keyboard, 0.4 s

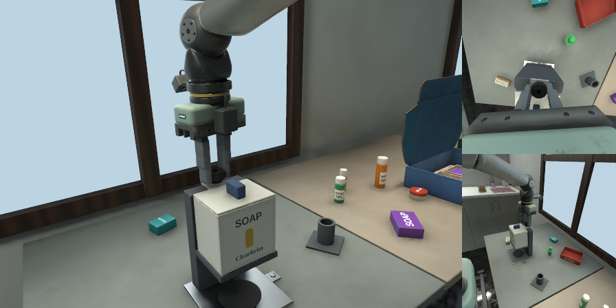R -35 196 495, 0 100 0, 72 0 70, 30. Camera 413, -1 31 95, 100 4 0

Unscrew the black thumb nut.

> w1 q2 x30
